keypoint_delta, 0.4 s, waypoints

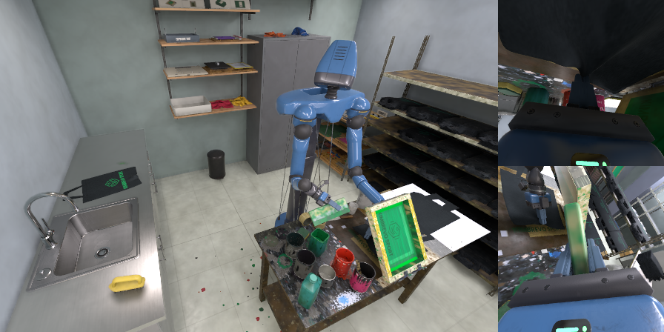R 514 922 960, 82 43 -39, 3 -71 -71, 26. L 777 1195 984, -42 82 -39, 64 -4 -77, 2. Base. Camera 1260, 1 56 83, 100 -2 0

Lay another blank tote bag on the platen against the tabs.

R500499501500483480499519517 L450501487498499502503498495 B500500500
